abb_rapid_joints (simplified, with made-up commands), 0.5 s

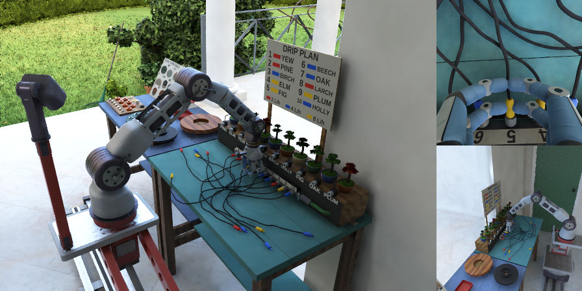R joints 90 50 84 0 45 -86, 276 -651 25, 0 -1 -100, 100 -7 0, 0, tips 19 -8 131, 18 5 131, -18 11 130, -18 -11 129. Torso joints 408. Base. Camera -831 299 915, 73 -50 -46, -56 -83 0
MoveAbsJ [90.5,50.1,84.1,-0.4,45.3,-86.1], v10, fine, tool0;
g_MoveTo 0.0;
Set_thumb [18.7,-8.4,130.8];
Set_index [18.4,5.3,130.9];
Set_middle [-18.4,11.1,130.1];
Set_ring [-18.4,-10.9,129.4];
Set_torso [408.1];
Set_base [0.0,0.0,0.0];

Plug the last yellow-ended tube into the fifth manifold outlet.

MoveAbsJ [90.4,50.2,83.8,-0.4,45.5,-86.1], v10, fine, tool0;
g_MoveTo 16.3;
Set_thumb [18.7,-16.7,130.4];
Set_index [18.4,17.1,130.6];
Set_middle [-18.4,17.1,131.0];
Set_ring [-18.4,-17.0,130.4];
